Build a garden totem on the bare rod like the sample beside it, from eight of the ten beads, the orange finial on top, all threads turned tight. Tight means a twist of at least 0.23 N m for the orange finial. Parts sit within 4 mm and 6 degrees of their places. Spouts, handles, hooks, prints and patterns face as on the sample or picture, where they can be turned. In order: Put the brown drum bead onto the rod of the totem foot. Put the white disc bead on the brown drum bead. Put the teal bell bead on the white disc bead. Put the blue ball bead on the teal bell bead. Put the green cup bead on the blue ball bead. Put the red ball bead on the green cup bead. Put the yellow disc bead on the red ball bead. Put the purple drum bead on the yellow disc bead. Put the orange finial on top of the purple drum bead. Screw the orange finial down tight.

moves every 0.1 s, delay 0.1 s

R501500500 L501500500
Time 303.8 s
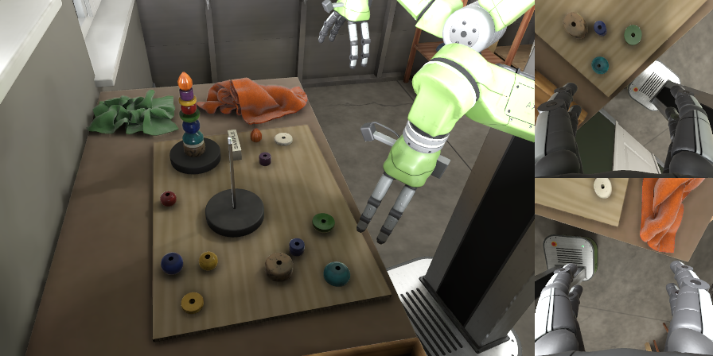C541 R553615513489599503453492588126t518426647i518574647m482574647r482426647e610579459 L558624377491599512556495583126t518574647i518426647m482426647r482574647e638581373

R495501501499497502500t500506500i500494500m500494500r500506500 L504504500501499499500
R486502501497493506500t500512500i500489500m500489500r500511500 L510510501502497497500
R473504500496487509500t500511500i500489500m500489500r500511500 L519520502503495495500
R458507496496481512500t500509499i500490499m500490499r500511499 L528530503505493493500
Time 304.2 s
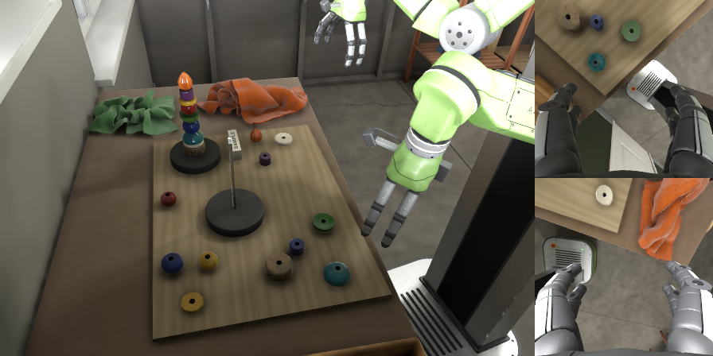C541 R548616513484599499447492584114t518435647i518565647m482565647r482435647e608580460 L560628377494599513553492585126t518574647i518426647m482426647r482574647e639581373

R450507488499476512500t500506500i500489500m500489500r500511500 L535536506507490492500
R449505478503474509500t500505500i500489500m500489500r500511500 L539536508509488492500
R450504469508473506500t500505500i500488500m500488500r500512500 L543536510509487492500
R454505462511472504500t500507500i500489500m500489500r500511500 L543534513509487492500
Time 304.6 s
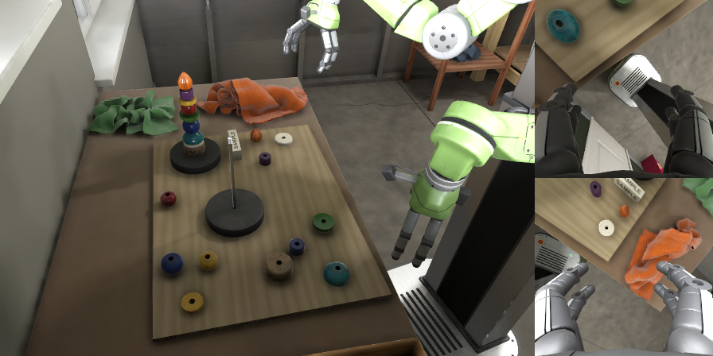C541 R526619507472596492422483560093t518443647i518552647m482552647r482448647e602584467 L576643381503597524537476590126t518574647i518426647m482426647r482574647e649583374

R459506456515472502500t500508500i500489500m500489500r500510500 L543533515509486492500
R463507453519472502500t500508500i500495500m500495500r500505500 L543533517508486492500
R467506451523471502500t500509500i500496500m500496500r500504500 L542534519508486492500
R470504453526471503500t500504500i500499500m500499500r500501500e498501493 L540535519508485491500
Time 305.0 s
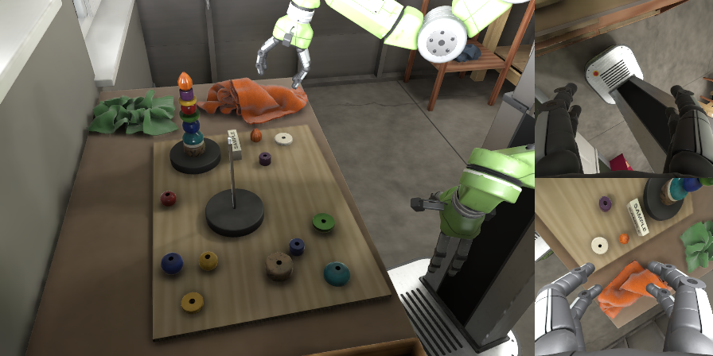C541 R509622488472596504406472517073t518453647i518542647m482542647r482458647e598586467 L595658388508592537514462591126t518574647i518426647m482426647r482574647e662582377

R474501456528472505500t500507500i500483498m500483498r500517498e502500493 L539536519507485491500
R478497460529473507500t500502500i500499500m500499500r500501500 L539537519506485491500
R481492464529474509500t500508499i500491499m500491499r500509499 L538538518505485490500
R483487466529475511500t500501500i500507501m500507501r500493501 L536536516504486490500
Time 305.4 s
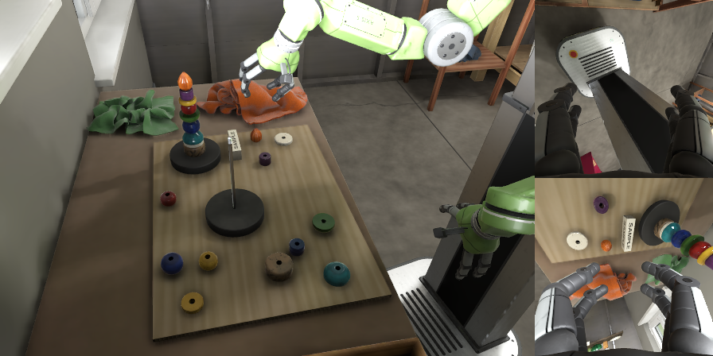C541 R497622471459586529412469465059t518459647i518534646m482534646r482466646e597586465 L612674397511587549487453587126t518574647i518426647m482426647r482574647e671582379

R484482467530476513500i500505500m500505500 L532531513503488491500
R486478468530477514500 L525525510502490493500
R488475467530478514500i500503500m500503500r500497500 L517517507501493495500
R489471466530478515500 L509508504
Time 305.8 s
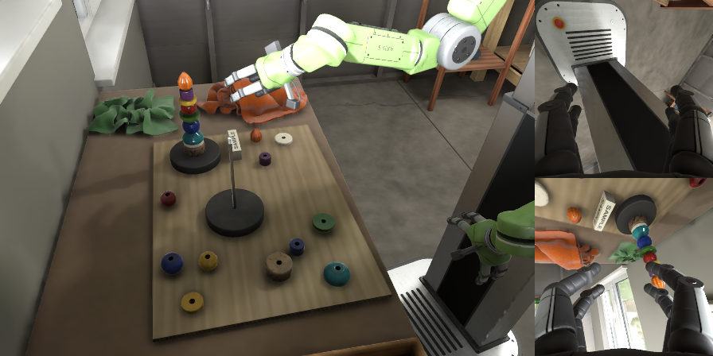C541 R490613457431559543436480425063t518460647i518539647m482539647r482461647e600588464 L625687403513583555466452581126t518574647i518426647m482426647r482574647e673584380

R492469463529478516500 L504503501500499499500
R496467460529478516500 L502501500
R499467457529478517500
R503468456529479517500
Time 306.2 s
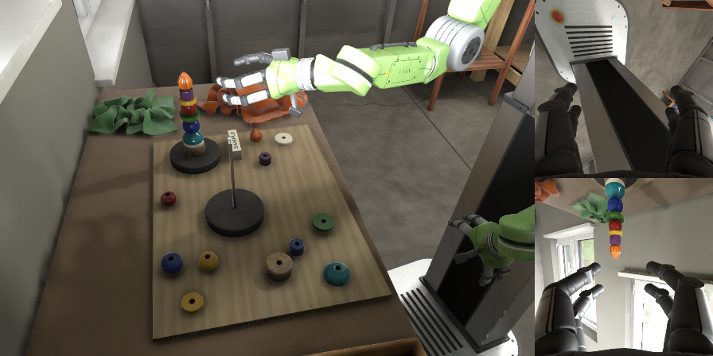C541 R486598439409522534466507406063t518460647i518540647m482540647r482460647e603590465 L626688403514582555464452580126t518574647i518426647m482426647r482574647e673584380

R507470453529479516500
R510473451529480516500
R514478450528481516500
R517481450528481515500
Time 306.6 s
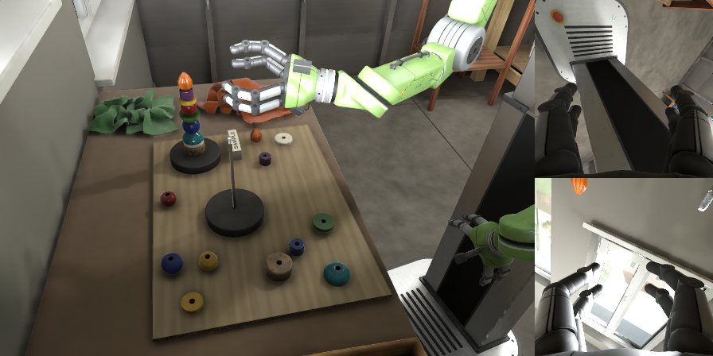C541 R490585417401489507489543411063t518460647i518540647m482540647r482460647e606591467 L626688403514582555464453580126t518574647i518426647m482426647r482574647e673584380

R519486450528482514500
R521490449528482514500
R524495449528482514500
R525499450528483514500
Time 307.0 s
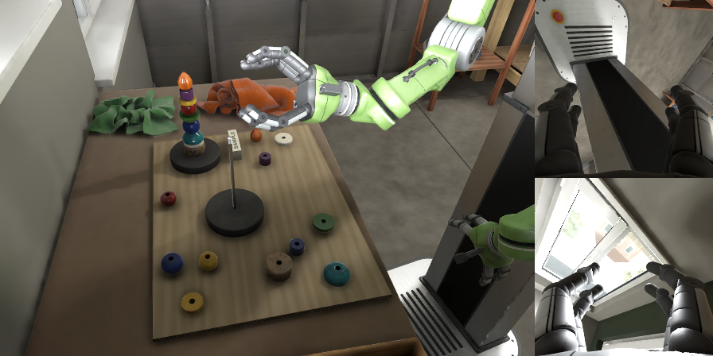C541 R499579393408473472498576435063t518460647i518540647m482540647r482460647e607592469 L626688403514582555464453580126t518574647i518426647m482426647r482574647e673584380

R526504452529484514500
R528508452530484514500
R528512454531484514500
R528516455532484514500
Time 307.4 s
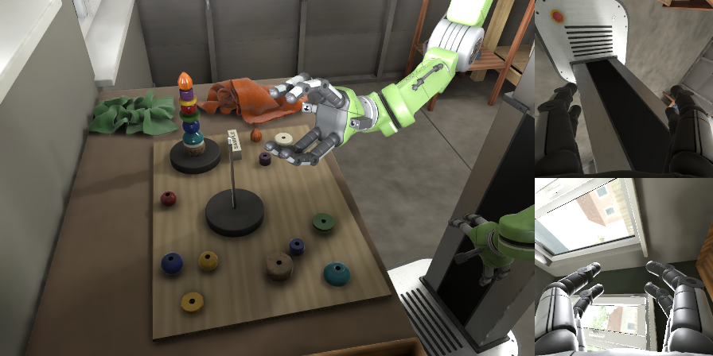C541 R512581370424475440491596472063t518460647i518540647m482540647r482460647e607593469 L626688403514582555464453580126t518574647i518426647m482426647r482574647e673584380

R528519457533485514500
R527521459534485515500
R526521463534486516500e492488490
R524520467534487516500 Le502502500
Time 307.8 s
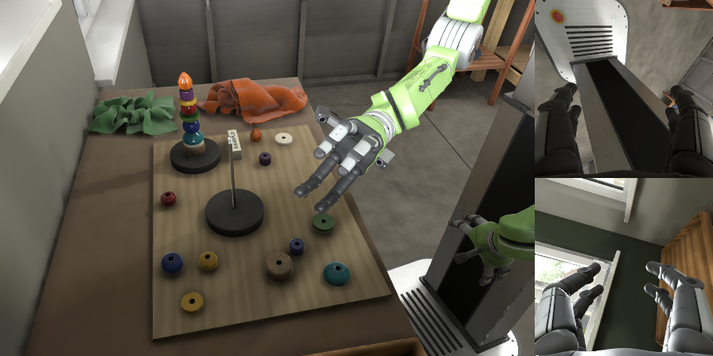C541 R524591351444497417470594516063t518460647i518540647m482540647r482460647e605590466 L626688403514582555464452580126t518574647i518426647m482426647r482574647e673584380

R521516471534488516500
R519511474535489517500
R517503477534490518500
R516496480534492519500
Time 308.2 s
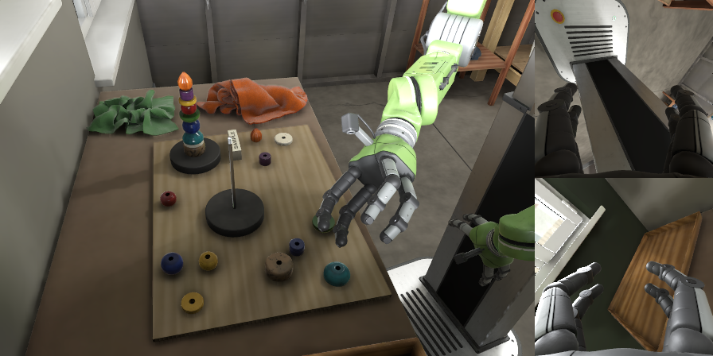C541 R533598340455524414446569548063t518460647i518540647m482540647r482460647e601586460 L626688403514582555464453580126t518574647i518426647m482426647r482574647e674585380

R516487482533493520500
R515481484532493519500
R512482488526495516500
R509485492519496512500
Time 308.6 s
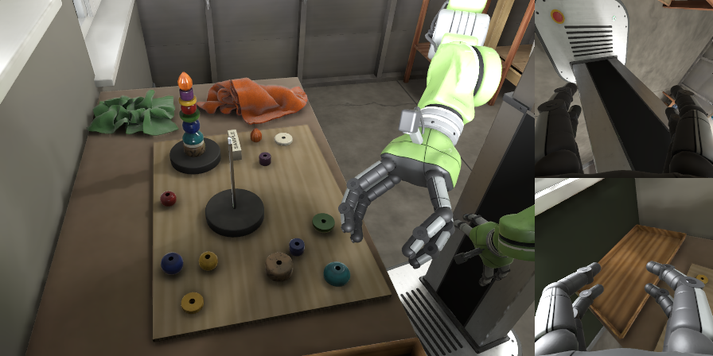C541 R541594331451551429424516563063t518460647i518540647m482540647r482460647e597579448 L626688403514582555464452580126t518574647i518426647m482426647r482574647e674585380

R505491496511498507500
R502495500
R500499502501500500500
hold
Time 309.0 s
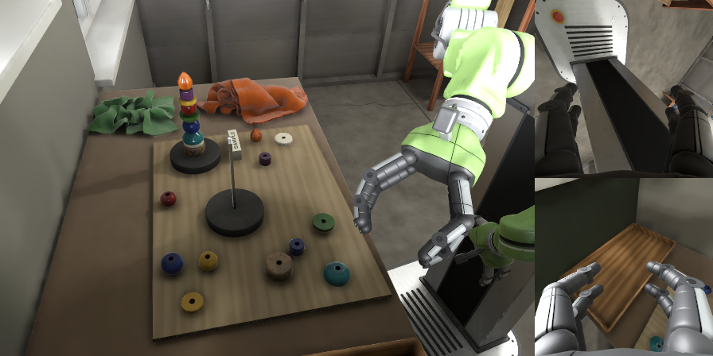C541 R542591329448556436422500563063t518460647i518540647m482540647r482460647e596576441 L626688403514582555464452580126t518574647i518426647m482426647r482574647e674585380

hold
hold
B500499498
B502490489
B505475474
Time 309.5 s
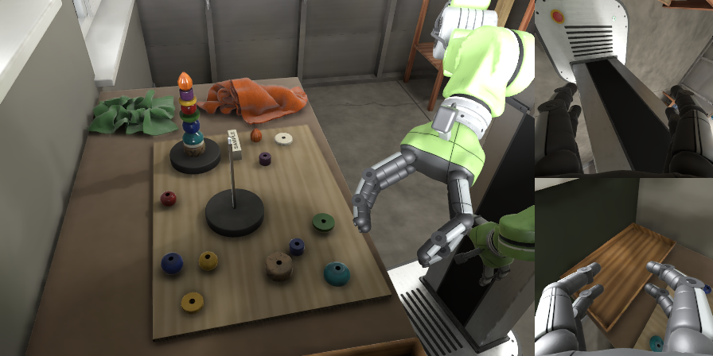C541 R542591330448556436422500563063t518460647i518540647m482540647r482460647e596575441 L626688403514582555464452580126t518574647i518426647m482426647r482574647e673585380

B508461460
B509454452
B510454451
B508461458
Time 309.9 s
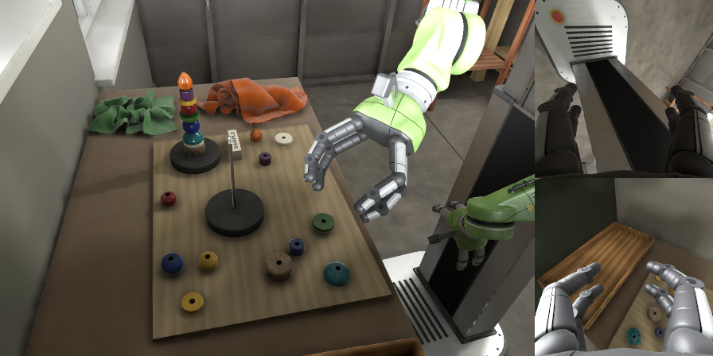C541 R525591353441556442429500571063t518460647i518540647m482540647r482460647e591576459 L616688417519582553473452584126t518574647i518426647m482426647r482574647e661585389

B505474472
hold
hold
hold
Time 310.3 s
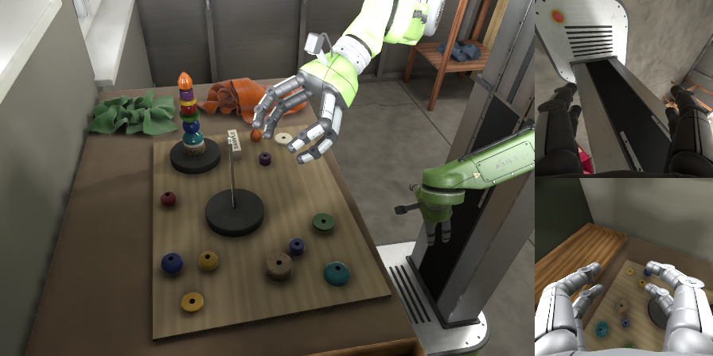C541 R510590378437556446436501577063t518460647i518540647m482540647r482460647e587575473 L608688432525583550481453586126t518574647i518426647m482426647r482574647e651585399

R501501497
hold
hold
hold
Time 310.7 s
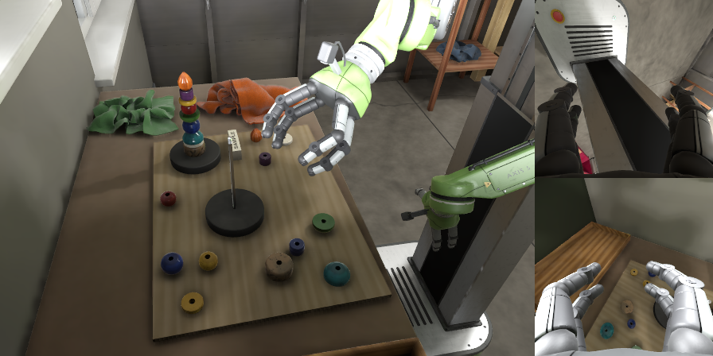C541 R513591372437556447436499577063t518460647i518540647m482540647r482460647e587576472 L610688428524582552480452585126t518574647i518426647m482426647r482574647e651585398

hold
hold
hold
hold
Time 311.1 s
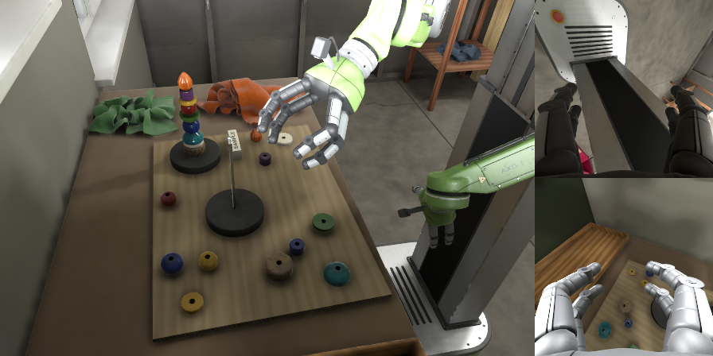C541 R512591375437556447436500577063t518460647i518540647m482540647r482460647e587576473 L609688430524583551480453586126t518574647i518426647m482426647r482574647e651585398

R500503501 L500503500
R499507503e500508500 L499507502e500508500
R499512503e500514500 L499512502e501514500
R500517502e500518500 L500517501e501518500
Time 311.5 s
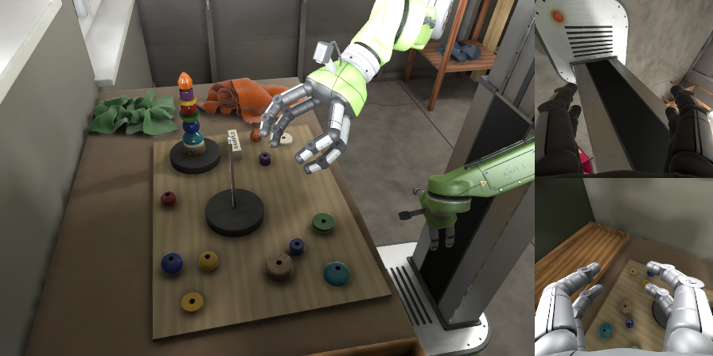C541 R512592374437556447436500577063t518460647i518540647m482540647r482460647e587577473 L609690429524582551480452586126t518574647i518426647m482426647r482574647e651586398

R501521500e500520500 L501521500e499520500
R501525500e500522501 L501526500e497522500
R501524500e500522501 L500524500e498522500
R500521501e500521500 L500521500e500521500
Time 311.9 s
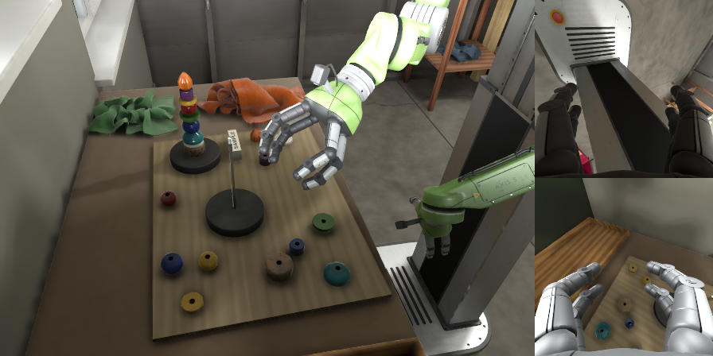C541 R512602374437556447436500577063t518460647i518540647m482540647r482460647e587585473 L609699430524582551480452586126t518574647i518426647m482426647r482574647e650595398

R500519501e500520500 L500519501e501520500
R500519501e500520500 L500520501e500520499
R501521501e500521500 L501521501e500521500
R501521501e500521500 L501521500e500521500
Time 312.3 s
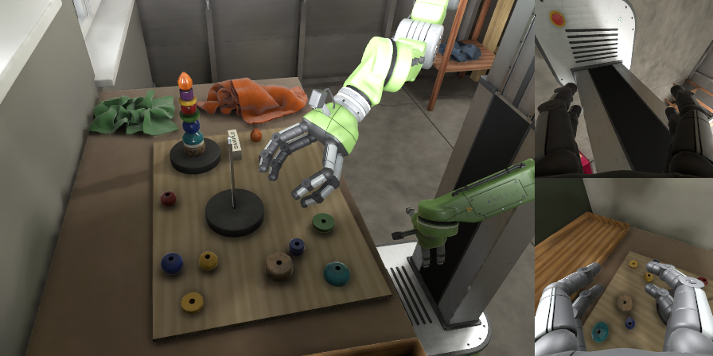C541 R512611374437556447436500577063t518460647i518540647m482540647r482460647e587595473 L609708430524582551480452586126t518574647i518426647m482426647r482574647e650604398

R500519501e500521500 L500520500e501520500
R500519501e500521500 L500520501e500521500
R500521501e500521500 L500521501e500521500
R501520501e500520500 L500519500e501520500
